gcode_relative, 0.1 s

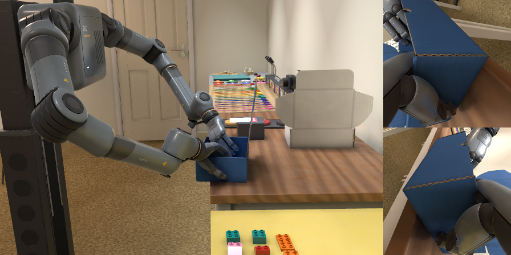R 522 -82 809, 63 9 -77, 12 97 21, 20, tips 17 32 122, 26 69 125, 6 69 125, -15 71 121. L 549 141 803, 63 2 -77, 5 100 7, 4, tips 14 -35 124, 24 -55 124, 6 -56 124, -13 -57 120. Base. Camera 511 -1221 1247, -7 97 -25, 100 6 -4

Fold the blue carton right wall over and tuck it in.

T1 G91 G1 X0.5 Y0.5 Z-1.5 A-1.7 B0.2 C-0.1 S5.0
T2 G91 G1 X0.0 Y0.0 Z0.0 A0.0 B0.0 C0.0 S0.0
